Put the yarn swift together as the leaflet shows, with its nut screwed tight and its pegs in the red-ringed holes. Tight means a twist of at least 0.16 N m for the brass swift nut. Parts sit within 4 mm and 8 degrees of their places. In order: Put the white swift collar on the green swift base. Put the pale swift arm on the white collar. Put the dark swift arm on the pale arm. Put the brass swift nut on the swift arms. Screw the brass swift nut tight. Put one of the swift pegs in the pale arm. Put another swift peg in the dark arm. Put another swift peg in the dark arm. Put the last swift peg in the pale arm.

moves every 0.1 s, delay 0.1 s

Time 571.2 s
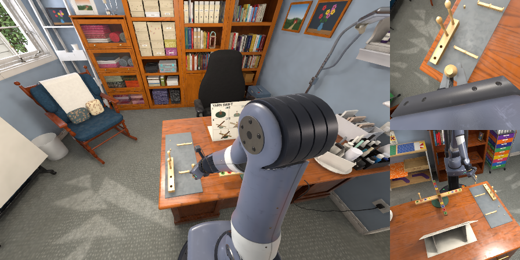C542 R500656340458584534564501577011e531532284

R565497485500520499500
R566497485500522499500
R565497486500523499500
R566497485499525499500
R567496485499526499500
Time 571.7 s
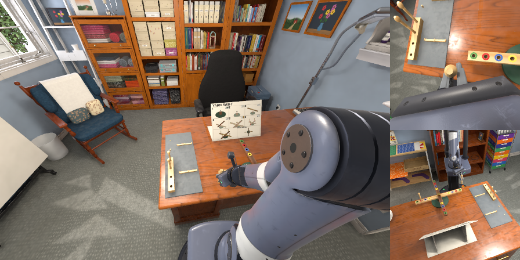C542 R535654332474584548588501547011e540528270

R567497485500527499500
R567498484500528499500
R567499483499528499500
R567499484499527499500
R568500483500526499500
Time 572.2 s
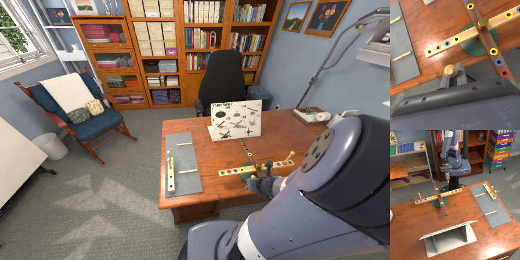C541 R570653323500584554600501499011e543528263

R565502483500524499500
R559505485499520499500
R549507487499516499500
R534507491500511499500
R520506495500506500500
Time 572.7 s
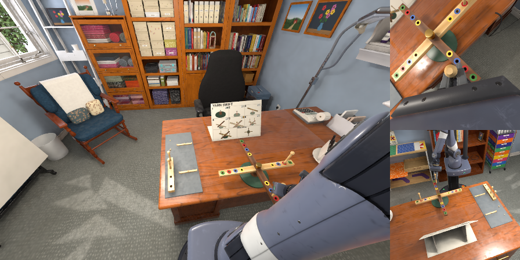C542 R599655315519584550593501463011e553529267

R510504498500503500500
hold
hold
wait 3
R499500501
hold
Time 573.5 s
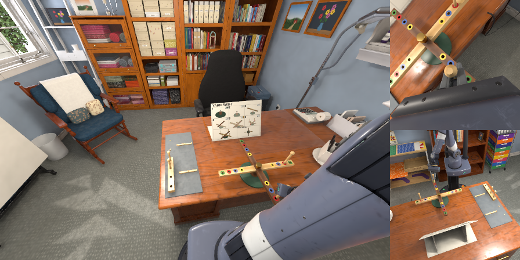C541 R603656314521584549591501459011e557530268

hold
hold
R500503499
R500506499499500500500
R500507499
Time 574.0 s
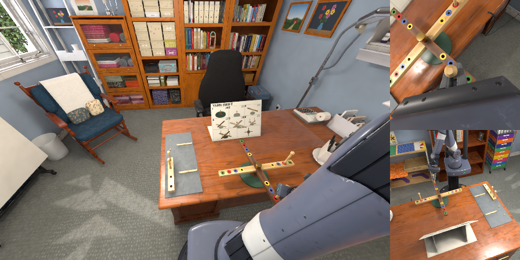C541 R602657314521584549591501459011e558530269

R500506500
R500506500
R500506500
R500507500
R500507500
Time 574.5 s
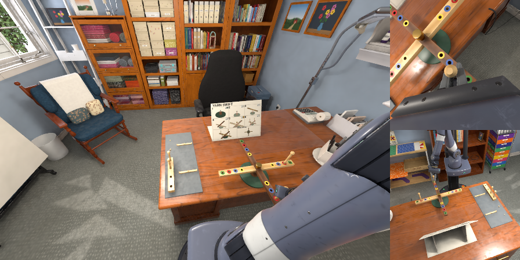C541 R603660314521585549591501459011e562532271

R500504500
hold
hold
R500500500500500500517
hold
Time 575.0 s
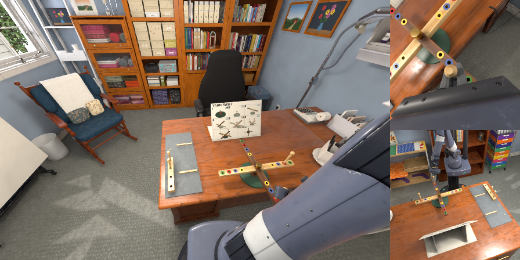C542 R602662314521585549591501459011e565533272

hold
hold
hold
hold
hold
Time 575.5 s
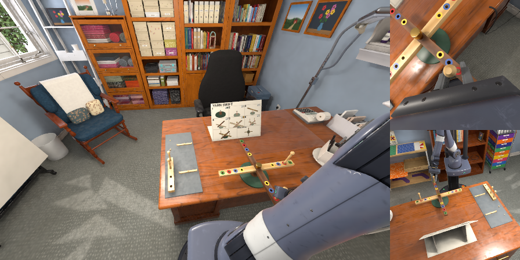C542 R603662314521585549591501459028e565533272

hold
hold
R495496490
R488493481500499500500
R474491485500495500500
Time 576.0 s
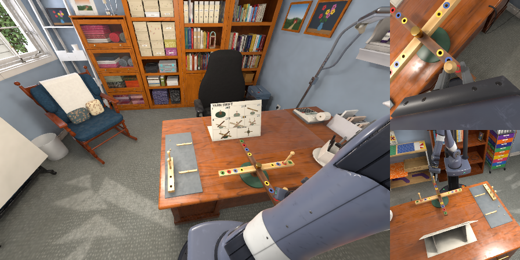C542 R601661311521585549591501460028e563532271

R460492498500489500500
R448496517500481500500
R443500531501475500500
R439502535501472500500
R436502532501471500500
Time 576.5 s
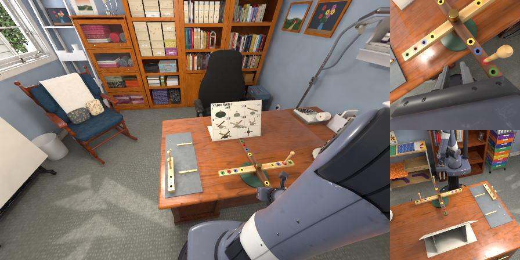C541 R576659317505584554599500490028e552529268

R434502529501470501500
R433502527501471501503
R432502526501472501500
R432502524501473501504
R434501523501475501500
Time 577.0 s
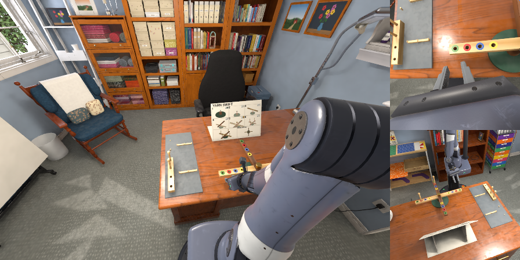C542 R541660332478584550591500541033e546530277

R434501524501476501500
R434501524501478502500
R434502524500480502504
R435503523500483502500
R436505523501485501500
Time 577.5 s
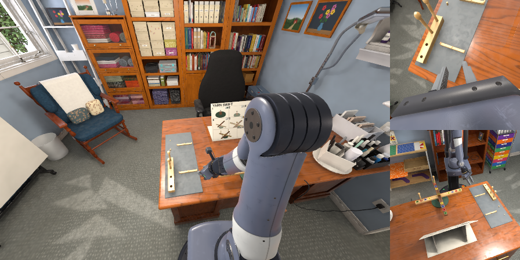C542 R506661344459583537567500574037e535533290

R436509524501486501500
R438513524500488502500
R447517522500491502500
R457519518501493501500
R471517513501495501500
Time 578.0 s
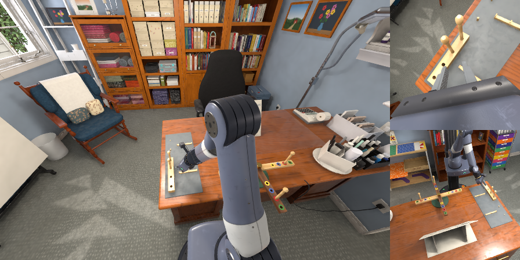C542 R475668356451583527550501587037e519542304

R484512508
R494505504
R499501501
hold
hold
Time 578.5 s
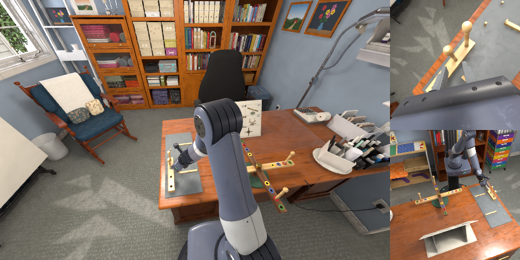C542 R469673359450582526547501588037e514548310

hold
hold
hold
R502499499
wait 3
R492505504
R483511508500499500496
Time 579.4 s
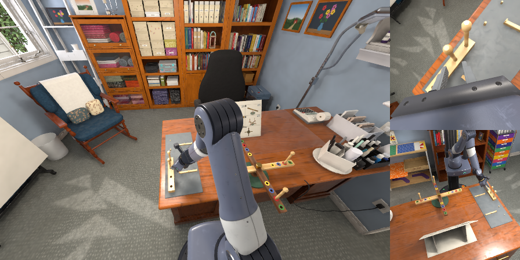C542 R469673359450582526547501588037e514548310

R480512509
R483508507
R489504505
R495501503
R499500501
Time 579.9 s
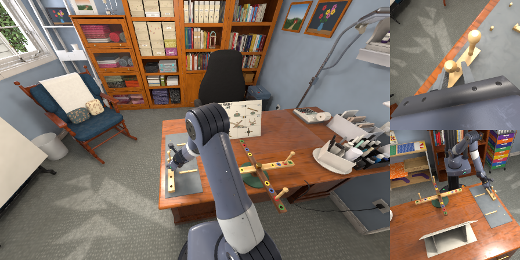C542 R461678363450582526546501589033e508554314

hold
hold
R501499499500500500468
hold
hold
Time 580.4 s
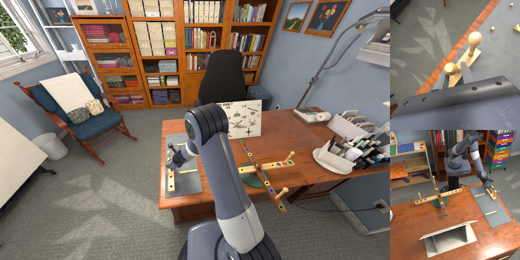C542 R460678364450582526546501589025e507554314

hold
hold
hold
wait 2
R501488500
R502475500
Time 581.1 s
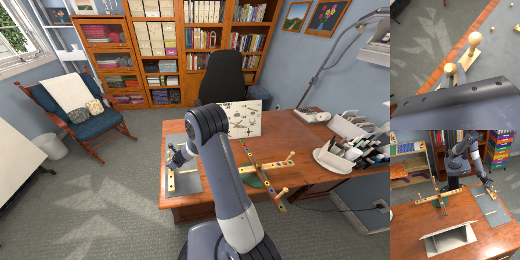C542 R460678364450582526546501589011e507554314

R510462502500502500500
R521457505500505500500
R539464511500509500500
R554477517500512500500
R561488520500514500500
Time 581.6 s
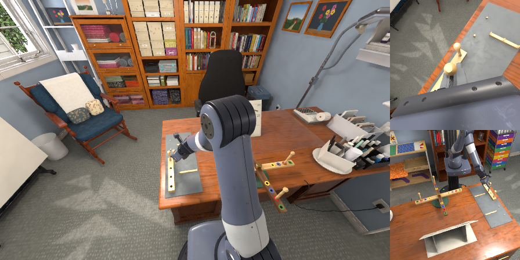C542 R473660368452582531555500584011e517543304

R564494520500515500500
R564496519500515500500
R564496519500515499500
R565495520500516499500
R565495520500516499500
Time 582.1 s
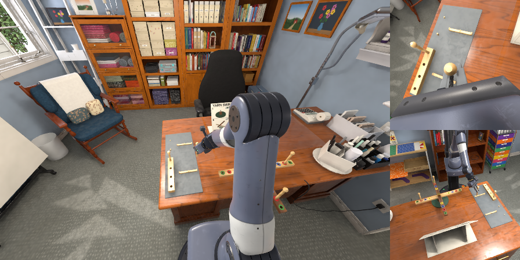C542 R506656378462582542576501565011e532540303

R565496519500515499500
R565496519501515500500
R565496520501515500500
R565496519500515499500
R564497519500514499500
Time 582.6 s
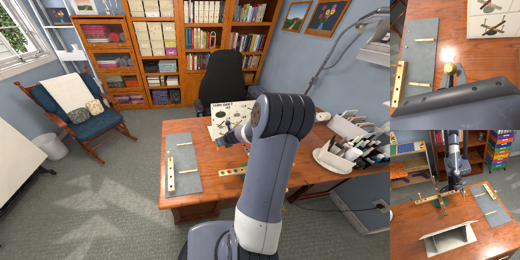C542 R541654389476582551591501542011e544540304

R564498519500513500500
R565500519500513500500
R563501518500512499500
R556504515501511499500
R547506513501509500500
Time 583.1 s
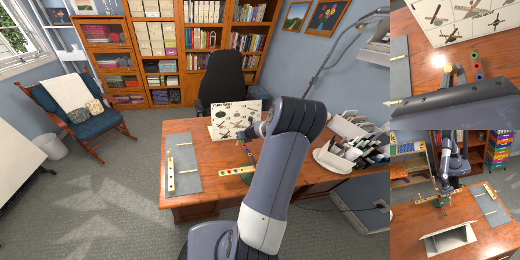C542 R575654398489583555598501519011e557546309

R532506509500506500500
R518505505500503499500
R507503502
hold
R500499499
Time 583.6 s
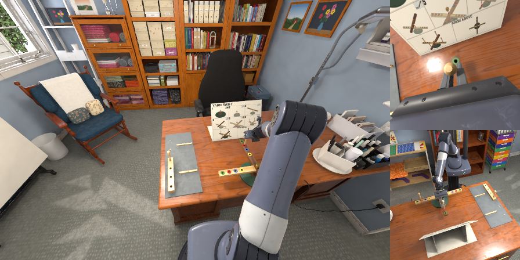C542 R588657402493583556599500512011e564551313

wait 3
R499499499
hold
R499499499
hold
hold
R500502499
R500505498500500501500
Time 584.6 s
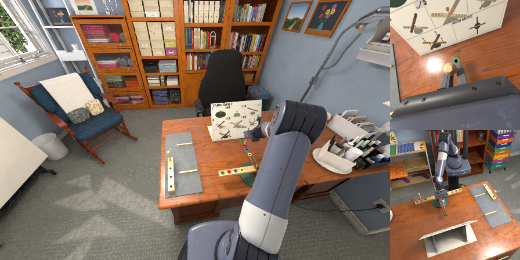C542 R587657402493583556599500512011e564551313

R500506498
R500505499
R500505500
R500506500
R500507499
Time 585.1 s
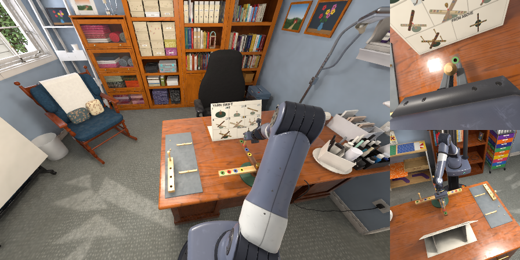C542 R587660402493583556599501512011e565552314

R500506499
R500504499
R500501499
hold
hold
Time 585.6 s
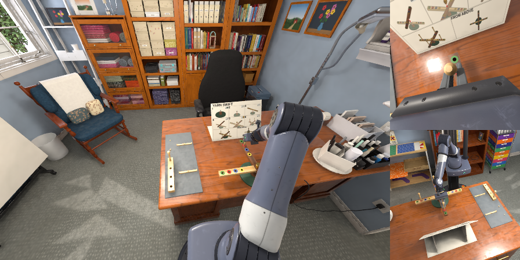C542 R587663402493582556599501512011e565554315

hold
hold
hold
R500499499500500500517
hold
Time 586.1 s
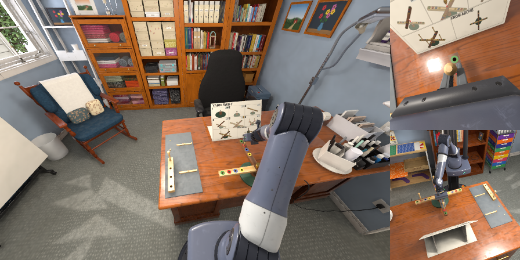C542 R587663402493583556599501512011e565554315

hold
hold
hold
hold
hold
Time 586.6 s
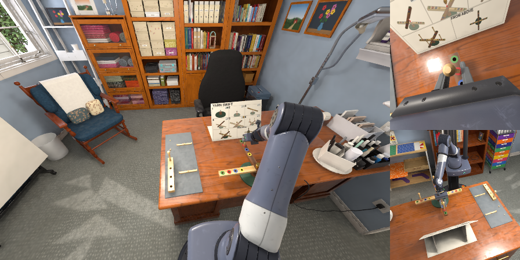C542 R587662402493583556599501512028e565554315

hold
R501496488
R500493476
R488490467500498500500
R471491465500495500500
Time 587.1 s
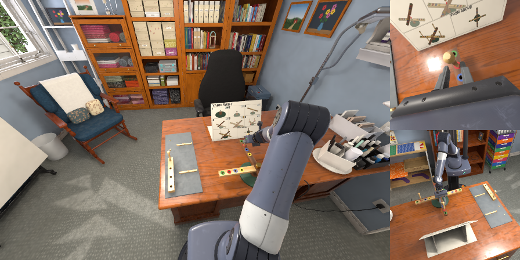C542 R587661395492582556599501512028e565551312

R452495472500492500500
R438500482500488500500
R432502487499486500500
R431502487499485500500
R432502487500485500500
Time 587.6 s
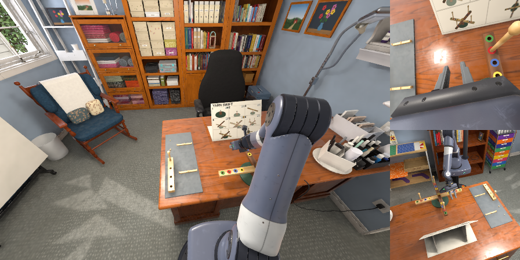C542 R557659384482583553595501531028e554542305

R432502488500484500504
R432502487499483500500
R432501487499483501500
R433501487500484501500
R432501488500483500504
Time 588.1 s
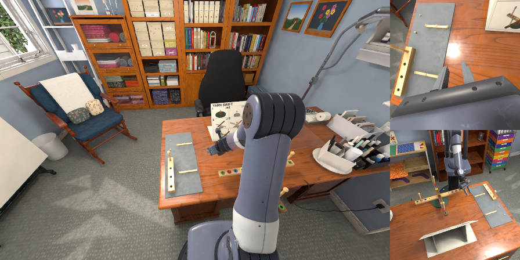C542 R521660377468583545582500558032e540540304

R431503488500483500500
R431505489500484501500
R433509492500484501500
R435513495499485501500
R443517499499488500500
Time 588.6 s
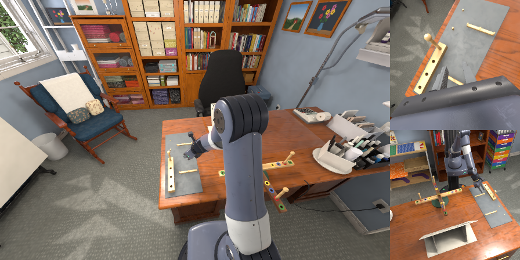C542 R485664372456583533561500579036e525543307

R454519502500491500500
R471517505500495501500
R485512505500497501500
R494506503
hold
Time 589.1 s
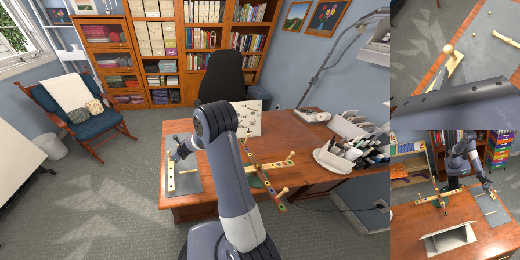C542 R467673373453584527551501586036e513552314

hold
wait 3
R502499500
hold
hold
hold
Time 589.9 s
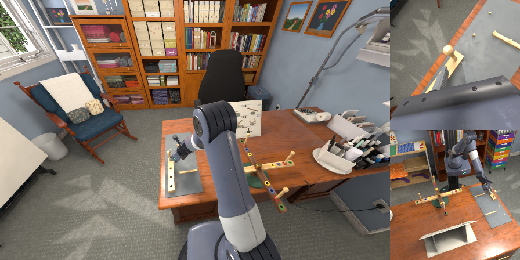C542 R467673374452584527551501586036e513552315

R493505504
R485511508500500500497
R482512510
R484508509
R489505506
R494502503501501500500
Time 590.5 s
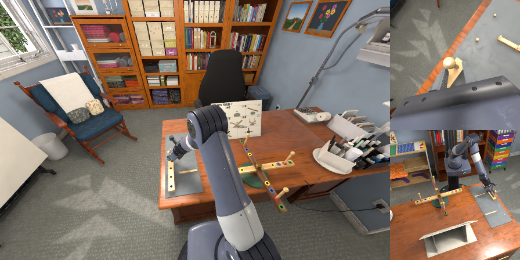C542 R460678378453584527551501586036e508558319

hold
hold
hold
R501499499500500500467
hold
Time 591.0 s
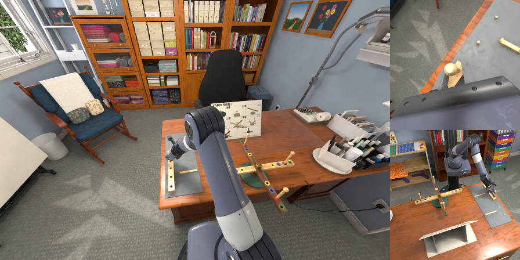C542 R458679379453584528551500586033e507559319

hold
hold
hold
hold
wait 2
R501486500
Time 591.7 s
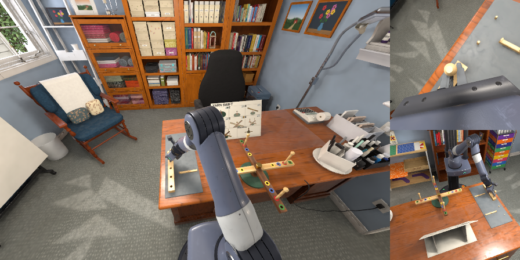C542 R458679379453584528551500586011e507559319

R503472499
R513460495500501501500
R526455491500503501500
R543463486500506500500
R557478481500508499500
